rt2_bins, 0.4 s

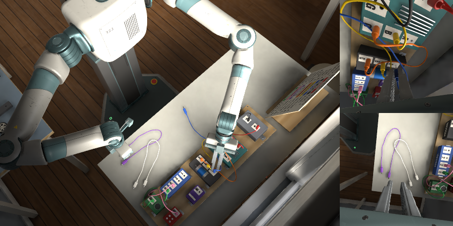R 441 -319 211, -1 0 -100, 100 -1 -1, 22. L 737 -64 88, 29 -50 -82, 87 50 0, 10. Base. Camera 937 -375 1589, -33 21 -92, 68 73 -7

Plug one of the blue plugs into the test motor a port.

0 128 128 128 128 128 128 212 128 128 120 128 128 128 255 128 128 128
